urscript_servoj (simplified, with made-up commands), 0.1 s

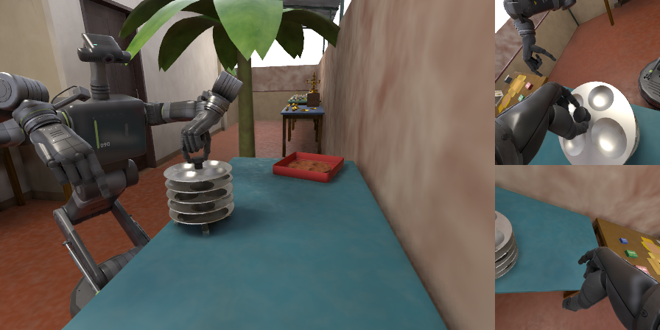R joints 105 60 -76 95 -99 72 -140, 590 -293 213, 0 21 -98, 100 0 0, 56, tips 15 -1 124, 15 95 125, 6 44 74, -10 40 66, -22 39 59. L joints 104 8 -70 46 113 -91 -63, 589 -5 205, 0 -1 -100, 27 96 -1, 21, tips 16 -22 125, 15 -71 125, 7 -44 63, -10 -41 57, -22 -41 51. Torso joints 176. Base. Camera 1155 -502 407, -58 76 -30, 80 60 -3
right: servoj([1.8321, 1.0515, -1.3212, 1.6583, -1.7288, 1.2552, -2.4422])
right: rq_move(106)
right: set_thumb([0.015, -0.001, 0.124])
right: set_index([0.015, 0.095, 0.125])
right: set_middle([0.006, 0.044, 0.074])
right: set_ring([-0.010, 0.040, 0.066])
right: set_little([-0.022, 0.039, 0.059])
left: servoj([1.8136, 0.1478, -1.2277, 0.8101, 1.9757, -1.5947, -1.1038])
left: rq_move(200)
left: set_thumb([0.016, -0.022, 0.125])
left: set_index([0.015, -0.071, 0.125])
left: set_middle([0.007, -0.044, 0.063])
left: set_ring([-0.010, -0.041, 0.057])
left: set_little([-0.022, -0.041, 0.051])
set_torso([0.176])
set_base([0.000, 0.000, 0.0000])

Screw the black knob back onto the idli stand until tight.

right: servoj([1.8325, 1.0510, -1.3212, 1.6592, -1.7292, 1.2558, -2.4410])
right: rq_move(107)
right: set_thumb([0.015, -0.002, 0.124])
right: set_index([0.014, 0.095, 0.125])
right: set_little([-0.021, 0.039, 0.059])
left: servoj([1.8028, 0.2837, -1.2661, 1.0967, 1.8722, -1.3698, -0.6679])
left: rq_move(194)
left: set_thumb([0.015, -0.019, 0.124])
left: set_index([0.015, -0.074, 0.125])
left: set_middle([0.007, -0.044, 0.065])
left: set_ring([-0.010, -0.041, 0.058])
left: set_little([-0.022, -0.042, 0.051])
set_base([0.000, 0.000, 0.0001])
